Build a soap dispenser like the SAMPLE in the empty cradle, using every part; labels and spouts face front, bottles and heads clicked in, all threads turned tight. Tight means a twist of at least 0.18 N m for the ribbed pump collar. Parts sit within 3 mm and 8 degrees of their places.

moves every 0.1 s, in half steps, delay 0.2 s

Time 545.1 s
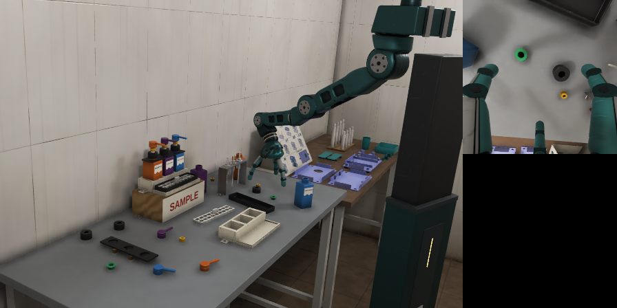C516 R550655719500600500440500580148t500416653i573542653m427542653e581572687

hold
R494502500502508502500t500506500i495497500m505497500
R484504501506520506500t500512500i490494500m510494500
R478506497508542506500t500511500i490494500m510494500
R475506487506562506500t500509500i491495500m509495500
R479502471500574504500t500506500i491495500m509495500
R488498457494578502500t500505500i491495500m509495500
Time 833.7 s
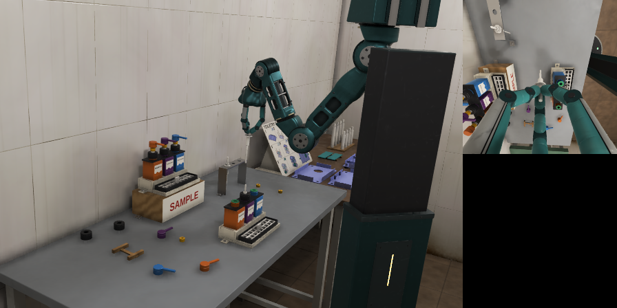C516 R522594663496600504550505414002t500492652i509505652m491505652e568591631

R526548423494474494500
R516536459496486496500
R505520484496494498500
R500508496
hold
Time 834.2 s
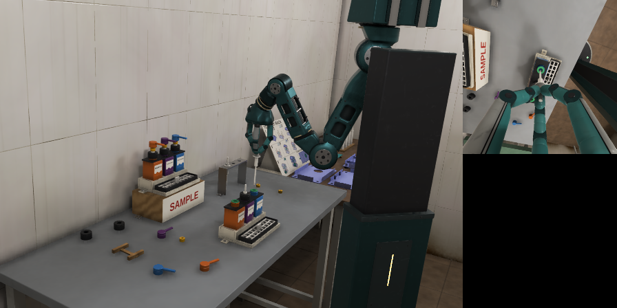C516 R529605639499600501572501431002t500492652i509505652m491505652e582599619

hold
R498502502
R498504504
R498506504
R498510502
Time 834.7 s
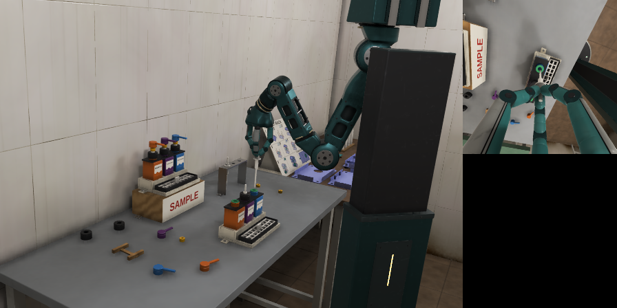C516 R529606638500600500573500432002t500492652i509505652m491505652e583600619

R500512500
R500512500
R500512500
R500512500
R500508500
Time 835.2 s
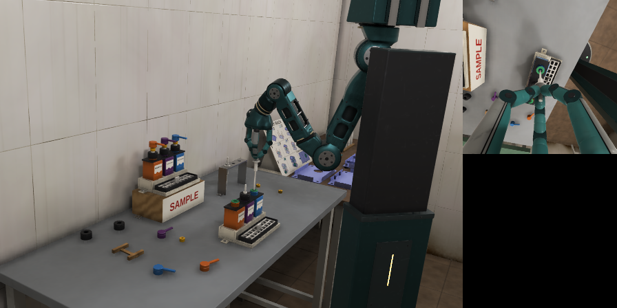C516 R528609639500600500573500432002t500492652i509505652m491505652e584600619

hold
hold
R500526500
R502550500
R502558500
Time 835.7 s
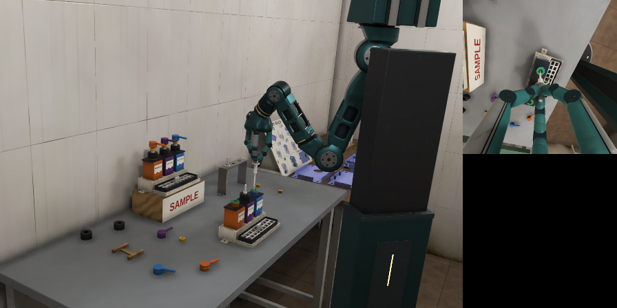C516 R528610639500600500573500432002t500492652i509505652m491505652e586601619

R502554500
R500540500
R500526500
R500514500
R500510500
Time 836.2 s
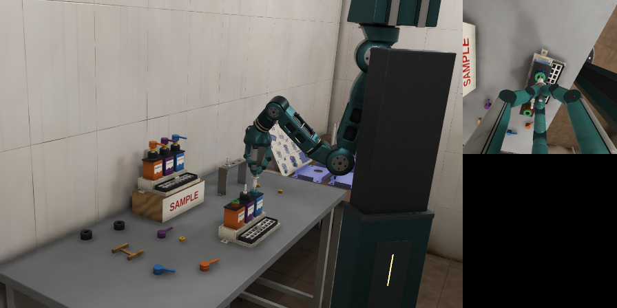C516 R528623639500600500573500432002t500492652i509505652m491505652e595603617

R500508500
R500508500
R500508500
R500508500
hold
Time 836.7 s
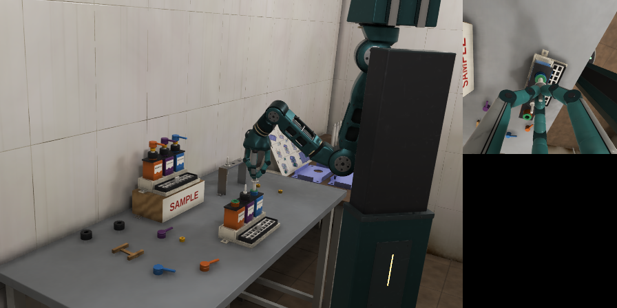C516 R528627639500600500573500432002t500492652i509505652m491505652e597603617

hold
hold
R500514500
R500528500
R500532500
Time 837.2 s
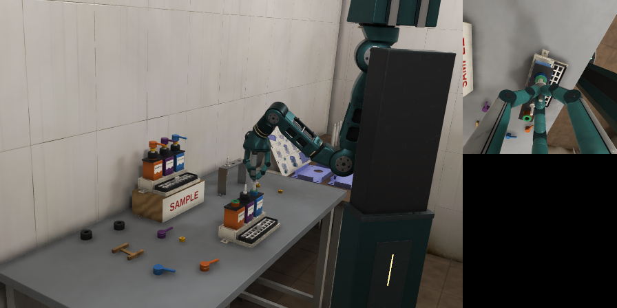C516 R528628639500600500573500432002t500492652i509505652m491505652e597603616

R500528500t500502499i498498499m502498499
R500518500t500501500i499499500m501499500
Rt500499500i501500500m499500500
Rt500499500i501501500m499501500
Rt500498500i502501500m498501500
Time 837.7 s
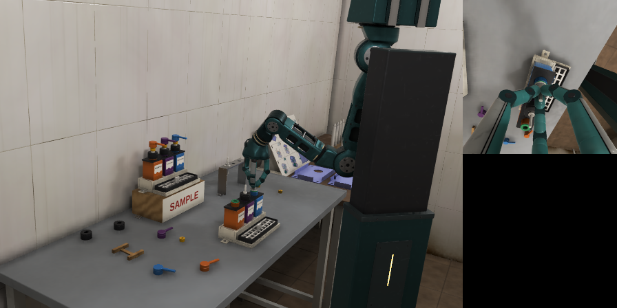C516 R528634639500600500573500432003t500491653i509505653m491505653e601603616

Rt500497500i502501500m498501500
Rt500493500i505503500m495503500
Ri504502500m496502500
Rt500495500
hold
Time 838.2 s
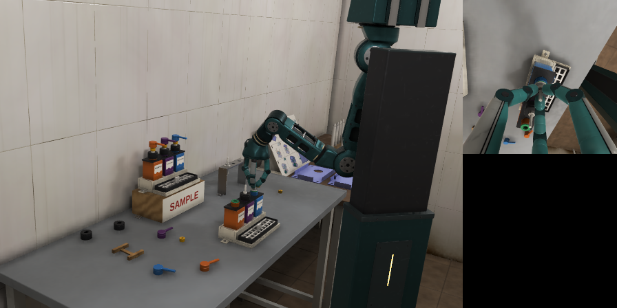C516 R528634639500600500573500432012t500486653i513507652m487507652e601603616

hold
hold
R500484500
R500466502
R497444512500504500500
R491432528500508500500t500499500i501501500m499501500
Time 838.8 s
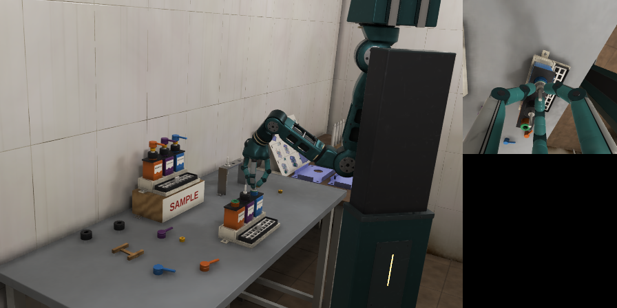C516 R528633639500600500573500432017t500483653i514508653m485509653e600603616

R481434557500516498500
R474446585500524498500
R467456603500526500500
R467460611500524500500
R467460611500524500500
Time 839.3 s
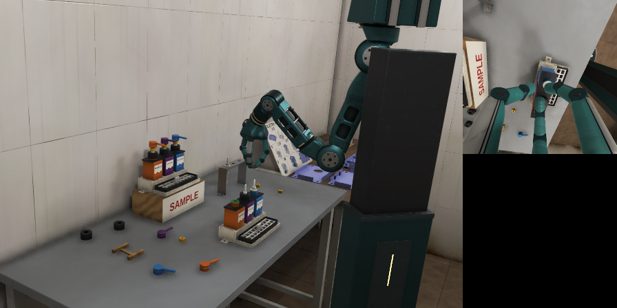C516 R525618650500600500565500424019t500482653i515509653m484509653e586600621

R467460609502522500500
R467460609502520500500
R467460611502518500500
R467462609502516500500
R467462609502516500500
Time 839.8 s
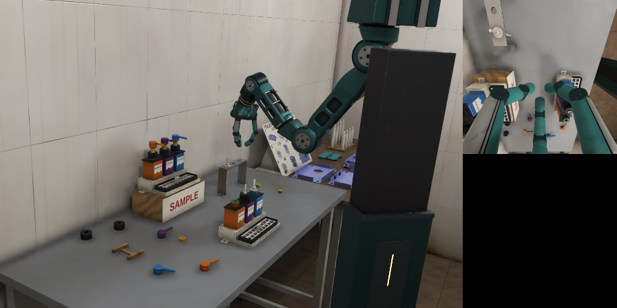C516 R516607680500600499547499412020t500482653i516509653m484509653e569590638

R467462607502514502500
R469462601502512502500
R476472575502510502500
R484482547502506500500
R491492522
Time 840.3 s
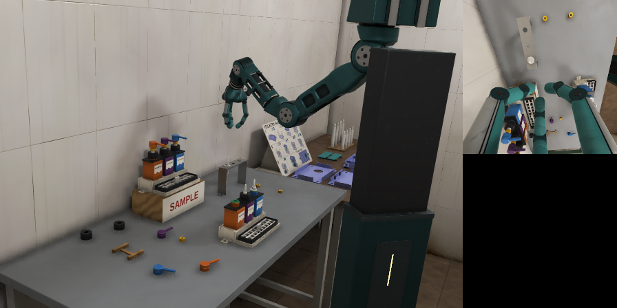C516 R507597708500600499535499406020t500482653i516509653m484509653e557572656

R498496506
R500500500
hold
hold
hold
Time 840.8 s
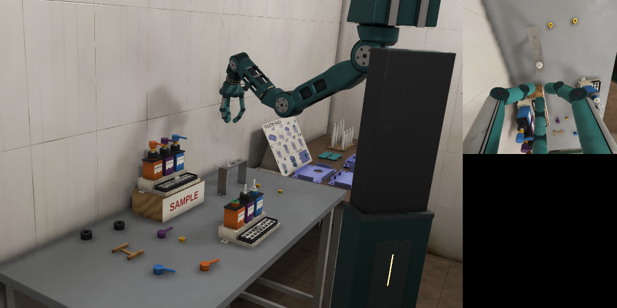C516 R505594715500600500532500405020t500482653i516509653m484509653e555567660

R500508500e500510498
R500520498e500524500
R500536498e500538500
R500546500e502546498
R500556502e504550498
R500554500e502548498
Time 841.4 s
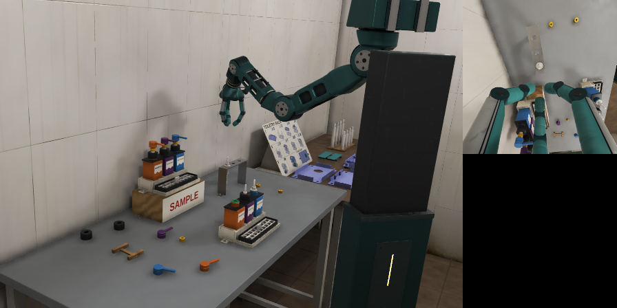C516 R505599715500600500532500405020t500482653i516509653m484509653e555571660

R500546500e502546498
R500542500e500544500
R500542500e500544500
R500544500e502544500
R500542500e500544500
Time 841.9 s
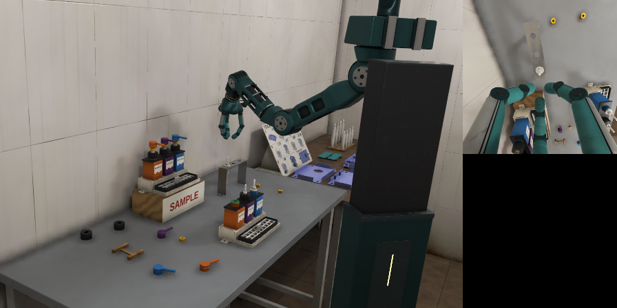C516 R505613715500600500532500405020t500482653i516509653m484509653e556584660

R500540500e500544500
R500534500e498542502
R500520500e498526502
hold
hold
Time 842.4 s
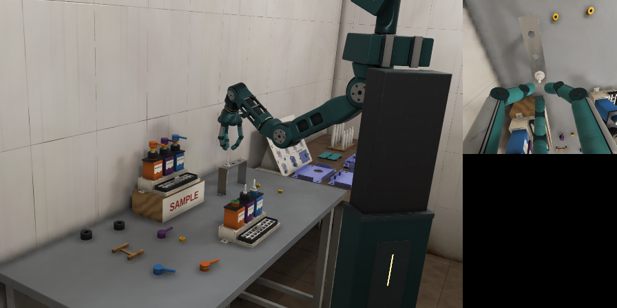C516 R505624715500600500532500405020t500482653i516509653m484509653e555596660

hold
hold
hold
R500510500
R500520500
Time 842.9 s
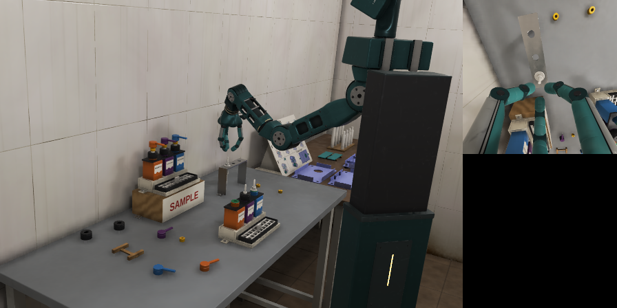C516 R505624715500600500532500405020t500482653i516509653m484509653e555597660

R500524500
R500522500
hold
R500504500
R500500500
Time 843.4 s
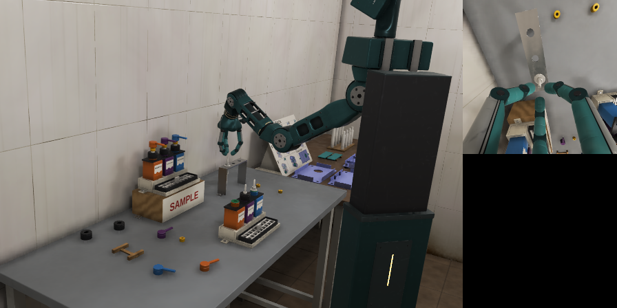C516 R505629715500600500532500405020t500482653i516509653m484509653e556598659

hold
R500504500
R502522500
R502540500
R502542502
R500532502
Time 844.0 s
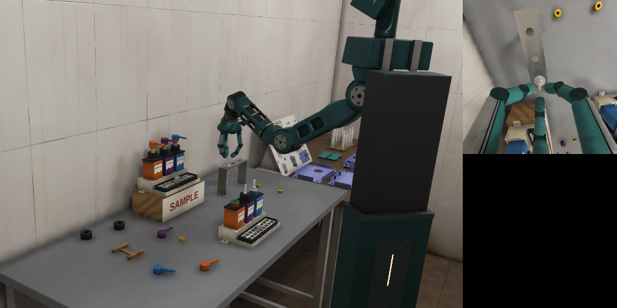C516 R505632715500600500532500405020t500482653i516509653m484509653e557599659

R500516500
hold
hold
R500500500t500503500i497498500m503498500
Rt500505500i495497500m505497500
Rt500505500
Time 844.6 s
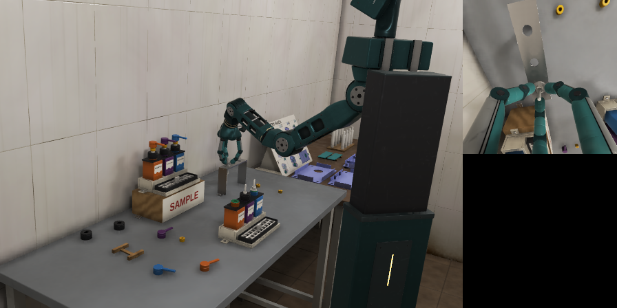C516 R505638715500600500532500405020t500482653i516509653m484509653e558602658

Rt500505500i495497500m505497500
Rt500505500i495497500m505497500
Rt500505500i495497500m505497500
Rt500505500i495497500m505497500
Rt500502499i497498498m504498498
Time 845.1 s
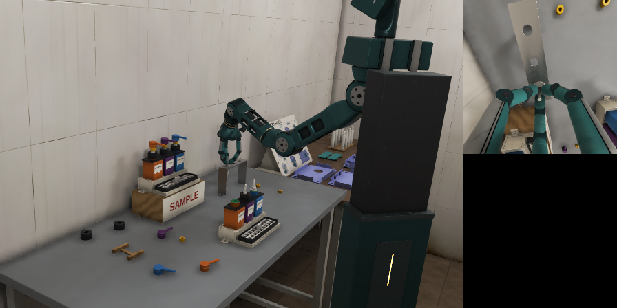C516 R505638715500600500532500405006t500489653i510505653m490506653e558602658

Rt500504497i495497496m505497496
hold
hold
Rt500503498
hold
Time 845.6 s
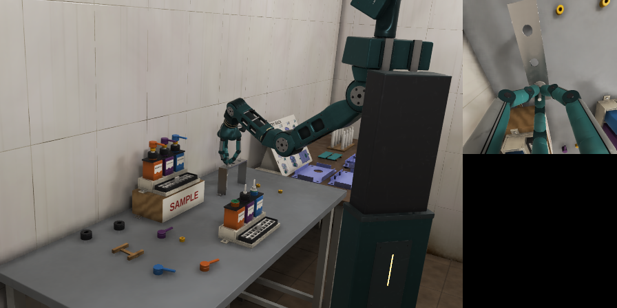C516 R505638715500600500532500405002t500490652i508505653m492505653e558602658

R500498500
R500486500
R500468500
R500444500
R500424500
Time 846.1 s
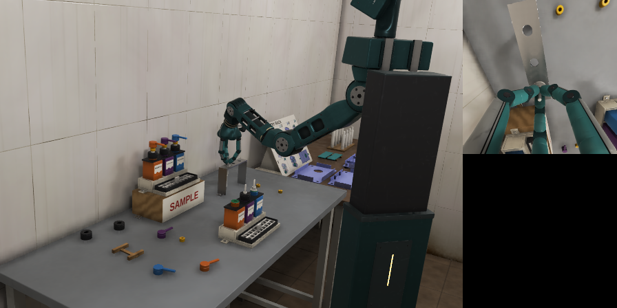C516 R505637715500600500532500405002t500490652i508504652m492505652e558601658

R500412500
R500408500
R502406500500502500500
R508408500
R526422497500504500500
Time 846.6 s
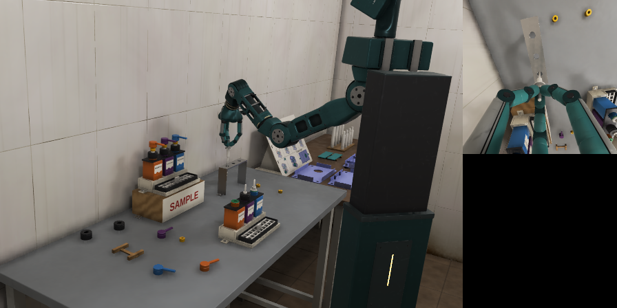C516 R505617715500600500532500405002t500490652i508504652m492505652e554593662

R550442496500510500500
R576470496498516500500
R588492494498518500500
R574508496498516498500
R546510496500510498500
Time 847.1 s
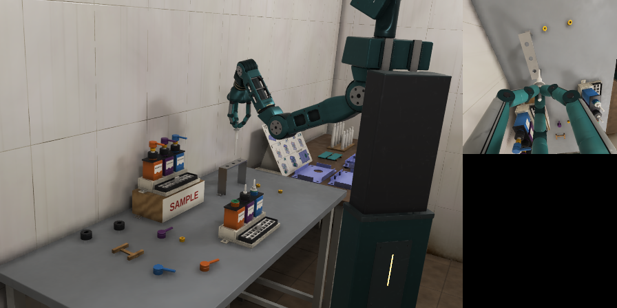C516 R515599714499600501525501403002t500490652i508504652m492505652e554589666

R520508499
hold
hold
R500500500
B499500501
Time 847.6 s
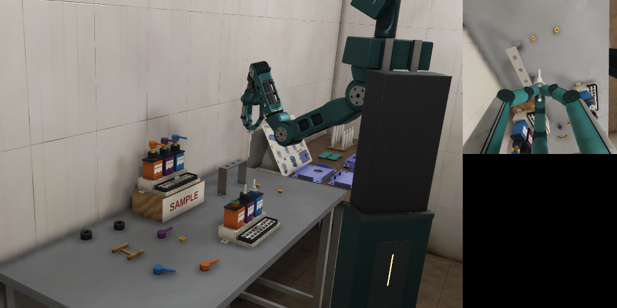C516 R526601713500600501517501402002t500490652i508504652m492505652e558594666

B493500507
B482500518
R500498494500500500500 B469499530
R501494488 B457498541
B447498550
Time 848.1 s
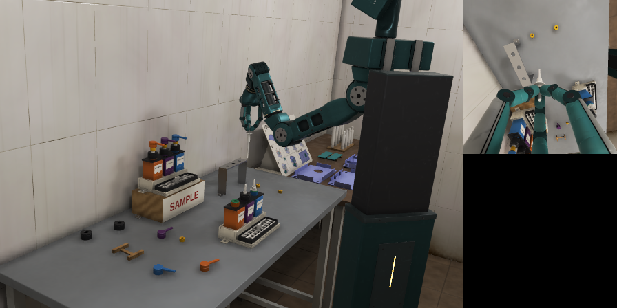C516 R524601709500600500520500402002t500490652i508504652m492505652e558594661

R500494490 B441497556
B438497561
B437497562
B438497559
B444497555
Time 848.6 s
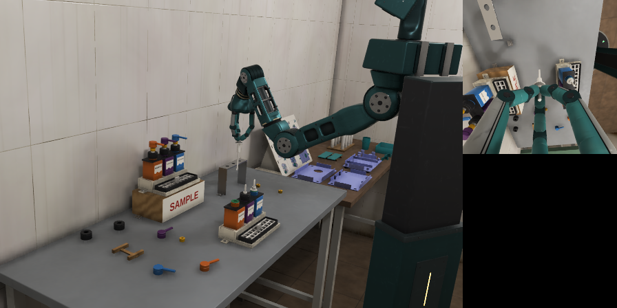C516 R513600662500600500538500408002t500490652i508504652m492505652e555594623

B452498548
B462498537
R500504510 B474499525
B487500511
R497504512i497497498m504496498
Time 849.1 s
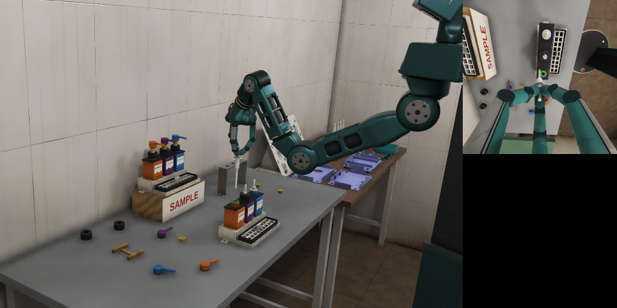C516 R512600614500600501555501417002t500490652i508504652m492505652e560594584

hold
hold
Ri496497498m504496498
Ri496497498m504496497
Ri496497498m504496497
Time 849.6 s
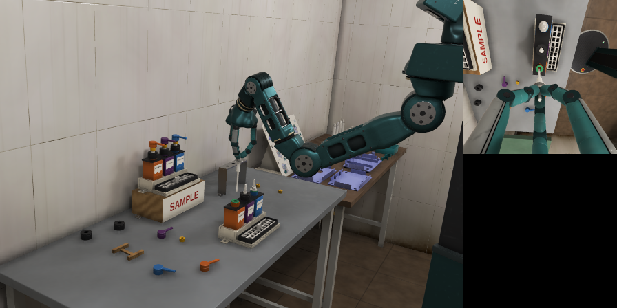C516 R512601611500600500557500418002t500490652i508505652m492505653e562594581

Ri496497498m504496497
Ri496497498m504496498
Ri496497498m504496498
Ri496497498m504496498
R500506498i496497498m504496497
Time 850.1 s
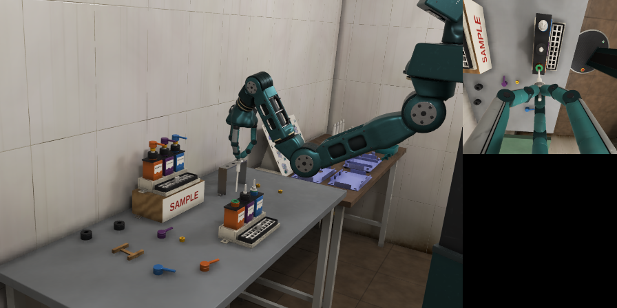C516 R512601610500600500557500418002t500490652i508505653m492505652e562594581

R498516498i496497498m504496497
R498522498i496497498m504496497
R498522500500498500500t500503499i496497498m504496498
R498516500i496497498m504496498
Ri496497498m504496498
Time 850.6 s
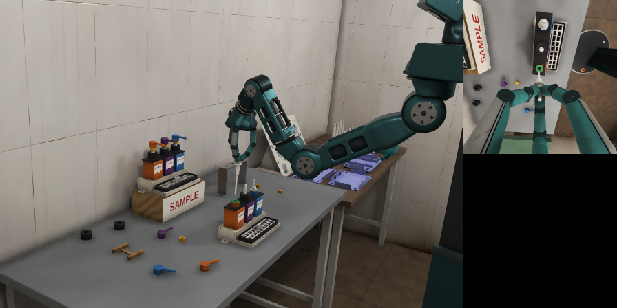C516 R512603610500600500557500418002t500490652i508505653m492505652e563596580

Ri496497497m504496497
Ri496497497m504496497
R502500500i497497497m504496497
R502504500i497497498m504496498
R500512498i497497498m504496497
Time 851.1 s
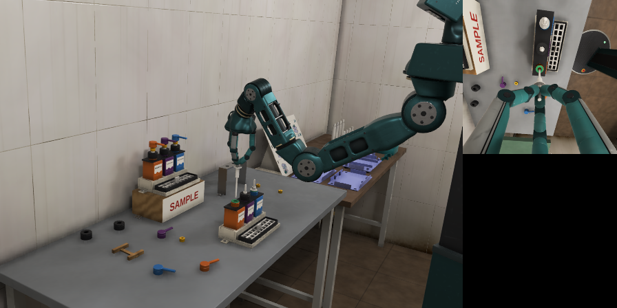C516 R512605610500600500558500418002t500490652i508504652m492505653e563597580

R500514498i497497498m504496497
R500514498t500504498i496497498m504496497
R500512500i496496498m503496498
R500512500i496496498m503496498
R500510500t500503499i496496498m503496498
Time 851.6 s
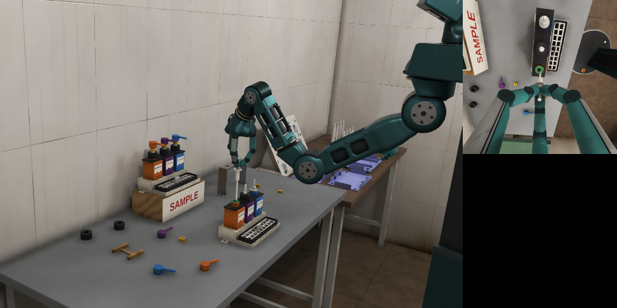C516 R512608610500600500558500418002t500490652i508505652m492505652e564599579

Ri497497498m504496498
Ri497497498m504496498
Ri497497498m504496498
Ri497496498m504496497
R500518500i497496498m504496497
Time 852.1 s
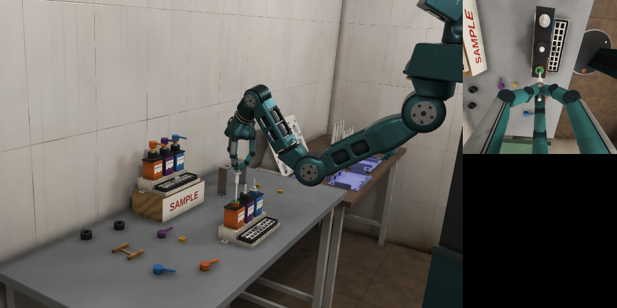C516 R512610610500600500558500418002t500490653i508505653m492505653e565600579

R500542500i497496498m504496497
R500556500i497496498m503496498
R500556502i497496498m503496498
R500544502i497496498m503496498
R500530500t500504498i497496498m503496498
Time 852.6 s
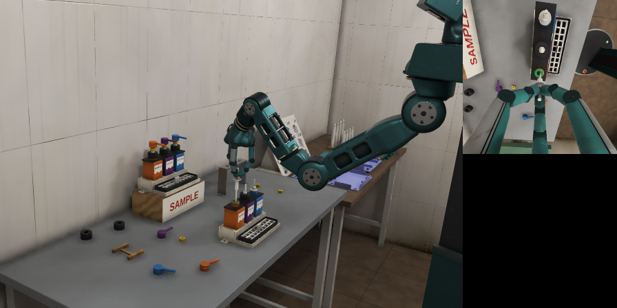C516 R512617610500600500558500418002t500490653i508505653m492505652e568604578

R500518500i497496498m503496498
R500512500i497496498m504496498
R500508500t500503499i497496498m504496498
R500506500i497496498m504496498
R500506500i497496498m504496497
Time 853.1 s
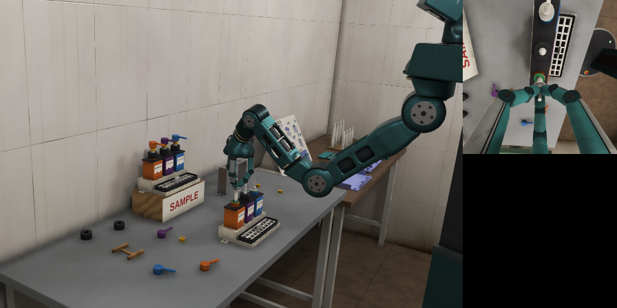C516 R512625610500600500558500418002t500490652i508505653m492505653e571607577

R500508500t500504498i497496498m504496497
R500508500i497496498m504496497
Ri497496498m503496498
Rt500503498i497496498m503496498
Ri497496498m503496498
